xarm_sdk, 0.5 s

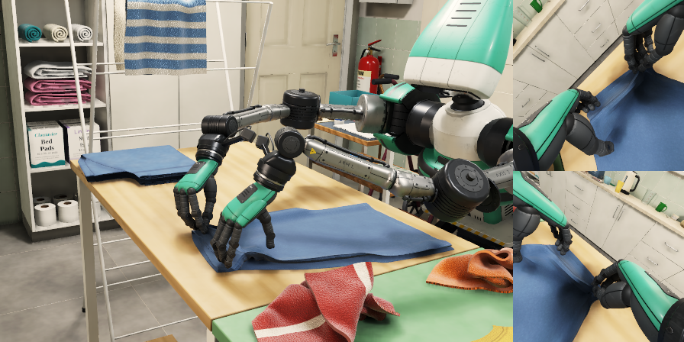R 756 -96 25, -8 26 -96, 95 31 0, 0, tips 19 52 120, 25 60 127, 4 52 123, -12 51 122, -28 53 109. L 739 51 27, -19 0 -98, -96 20 19, 74, tips 15 -1 124, 21 -91 125, 4 -90 125, -13 -92 122, -28 -94 107. Base. Camera 1226 901 478, -49 -82 -29, -87 50 3
right.set_servo_cartesian([756.5, -95.7, 25.5, 179.7, -15.7, 108.3])
right.set_gripper_position(0)
right.move_thumb(19.0, 51.5, 120.2)
right.move_index(24.7, 60.4, 126.7)
right.move_middle(4.0, 51.5, 122.6)
right.move_ring(-12.5, 50.9, 121.8)
right.move_little(-27.9, 52.8, 109.4)
left.set_servo_cartesian([738.9, 51.3, 27.4, 169.1, -2.2, -101.1])
left.set_gripper_position(658)
left.move_thumb(15.1, -1.2, 124.2)
left.move_index(21.3, -90.8, 125.3)
left.move_middle(4.0, -90.4, 125.0)
left.move_ring(-12.9, -92.4, 121.9)
left.move_little(-27.7, -94.1, 107.4)
base.move(0.0, 0.0, 0.0)

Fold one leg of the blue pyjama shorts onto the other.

right.set_servo_cartesian([757.1, -95.8, 24.8, 179.8, -15.8, 108.2])
right.move_thumb(19.7, 75.2, 105.4)
right.move_index(19.2, 36.5, 116.5)
right.move_middle(4.6, 47.9, 120.6)
right.move_ring(-12.5, 51.0, 121.9)
right.move_little(-27.7, 53.2, 109.4)
left.set_servo_cartesian([752.8, 51.3, 25.1, 168.8, -2.2, -101.1])
left.set_gripper_position(684)
left.move_thumb(15.2, -1.4, 124.5)
left.move_index(20.3, -93.1, 124.9)
left.move_middle(4.1, -94.2, 124.9)
left.move_ring(-12.9, -92.5, 121.8)
left.move_little(-27.7, -94.3, 107.5)
